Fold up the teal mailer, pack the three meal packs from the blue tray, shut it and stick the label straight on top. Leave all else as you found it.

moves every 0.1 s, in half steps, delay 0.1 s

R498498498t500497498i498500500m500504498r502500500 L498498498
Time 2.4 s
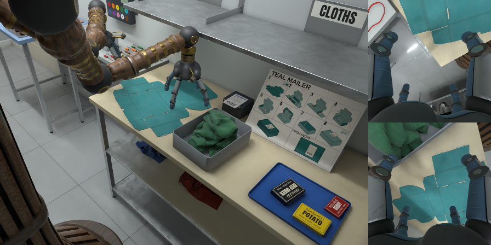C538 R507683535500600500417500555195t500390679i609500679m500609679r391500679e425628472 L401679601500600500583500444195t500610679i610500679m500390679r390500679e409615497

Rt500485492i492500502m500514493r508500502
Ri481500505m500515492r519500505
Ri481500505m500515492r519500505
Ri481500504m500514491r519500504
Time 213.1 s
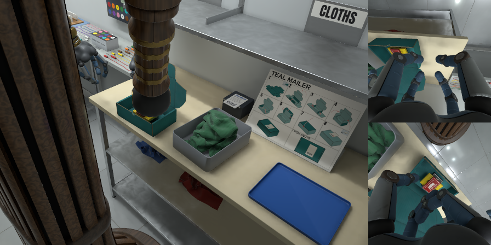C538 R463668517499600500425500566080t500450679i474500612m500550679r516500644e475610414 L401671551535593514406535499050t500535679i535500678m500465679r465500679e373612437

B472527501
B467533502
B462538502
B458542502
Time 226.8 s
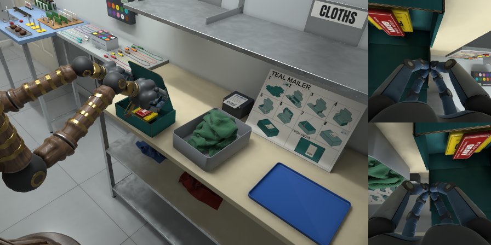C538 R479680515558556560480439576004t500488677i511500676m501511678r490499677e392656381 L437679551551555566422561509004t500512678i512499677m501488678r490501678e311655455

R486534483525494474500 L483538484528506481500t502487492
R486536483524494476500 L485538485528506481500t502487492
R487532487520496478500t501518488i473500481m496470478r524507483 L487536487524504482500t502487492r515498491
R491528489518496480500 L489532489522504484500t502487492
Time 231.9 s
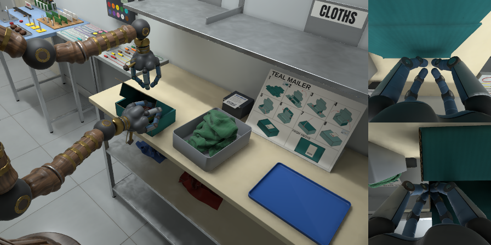C538 R475690510565520574457429556004t500488677i511501676m501511678r489500677e390656364 L467683552505600506400506493020t500520679i519500678m500480679r481500679e377610486

Rt501514490 L535518455
Rt501514490r521512485 L522518460500500498500
Rt501515490m495468475r522512484 L509514473
Rt501516490i472498479m495467474r524512483 L496514483
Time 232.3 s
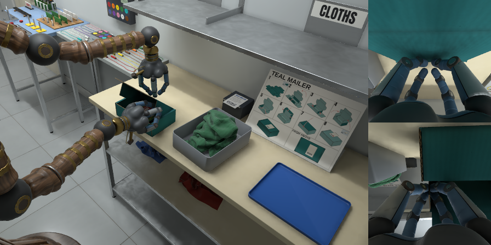C538 R475690511565520574457429556004t500488677i511501676m501511678r489500677e390656364 L471687545505600507400506493019t500519679i519500678m500480679r481500679e379609483

Rt501515490i473498480r523513484 Lt500501500
Rt501511494i480498487m495474482r516511490 L492508495i502501501
Rt501511494 Lt500504502
Rt501512492i479498485m495473480r518511488 Li503502502
Rt501511493i480499487m496475483r517508489 Lt500505502i504502502
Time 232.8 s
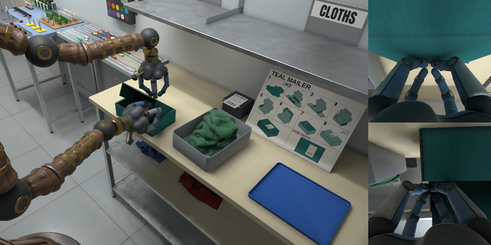C538 R475690510565520574457429556004t500487677i511500677m501511678r489499677e390656364 L471687544506600507400506493017t500517677i517499678m500480679r481500679e379610483

R498498500t500505497i491499495m498489494r507504496 Lt500505503
R496498500t500499500i501500500m500501500r499500500 Lt500506503i505502502
R496498498t500499500
R496498498t500499500i501500500m499501500r498501500 Lt500506503
R494498497t500498500i501500500m499501500r498501500 Lt500506503i506502503
Rt500497499i502500499m499502499r497501500 Lt500507503
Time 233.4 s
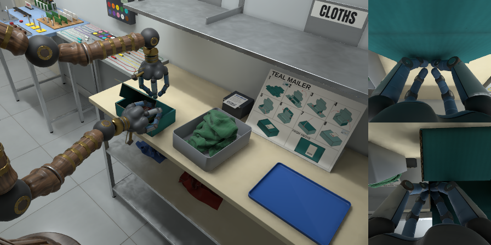C538 R475690510565520574457429556010t500484678i514501678m501514679r487499677e390656363 L471687544506600507400506493018t500518678i518500678m500480679r481500679e379610483

R494498497i502500499m499502499r497501500 Lt500507503
Li506501503
R494498497t500501500m500501500r499500500
R494496497t500500501i502500501m500503501r498500501 Li506500503
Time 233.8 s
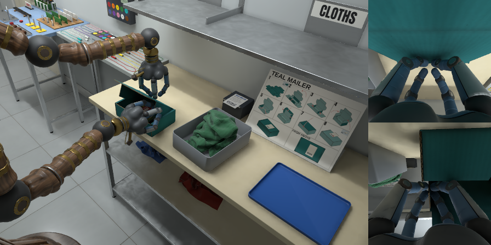C538 R474690509565520574457429556014t500482677i515501677m501516678r484499677e390656363 L471688544506600507400506493019t500519678i519501679m500480679r481500679e379610483

R487494489500500498500t500499501i503500502m500503501r497500501 Lt500506503i506500503
R476492476t500498501m500503501 L492506497t500506503
R466490460496500500500i503499501 Li506500502
R459486452494498501500r499500501
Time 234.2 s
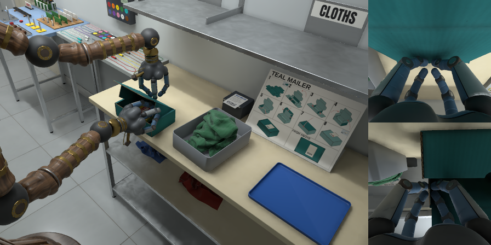C538 R471689506565520574457430557018t500481678i518501678m501519679r482499678e389655356 L471688544506600507400506493020t500520679i520501679m500480679r481500679e379610483

R464486456489500507500 Li505499502
R473490467485500513500e517494466
R476492474480500518500e526494476
R477492472476500522500 Li503500501
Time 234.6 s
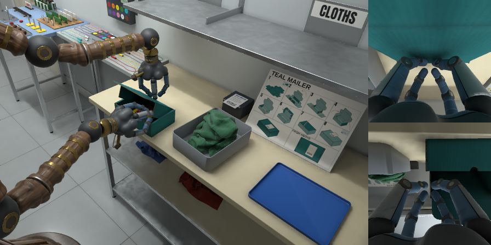C538 R464687497563531571462433563019t500481678i520500678m501519679r481499679e392653346 L471688544506600507400506493021t500521679i521500680m500480679r481500679e379610483

R475492469472500523500 Lt500504502
R475490469472500523500
R475490471471500525500 Li502501500
R475492471471500525500
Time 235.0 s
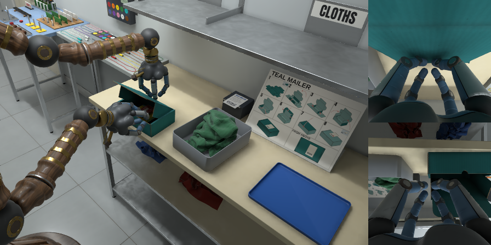C538 R459686489555555563473441576019t500481678i520500678m501519679r481499679e395653345 L471688544506600507400506493020t500521679i522499680m500480679r481500679e379610483

R470494475474500524500 Li501501500
R463494484476500522500 Lt500503502
R451498505478500518500 L492508497i500501501
R432504534485500513500 L490512495
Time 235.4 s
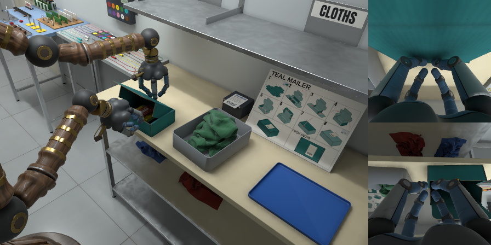C538 R452686485543574551481452586019t500481678i520500678m501519679r481499679e395654352 L471688544506600507400506493020t500520679i522500679m500480679r481500679e379610483

R424510553491502505500 L489518493i499501500
R426512559496502502500 L489520491
R439508552 L489520493i499501500
R456504536 L491520493
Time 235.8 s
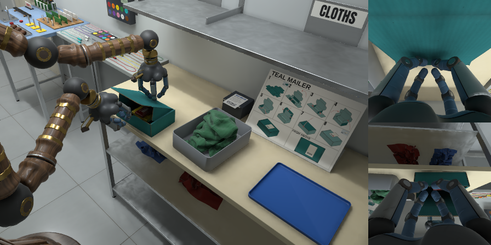C538 R435689497540579546483457589019t500481678i520500678m501519679r481499679e392656363 L470690543506600507400506493019t500519679i521500679m500480679r481500679e378611482

R476502520 L492520495t500505502i499500500
R489500507 L492520495
L492520497
L494520497
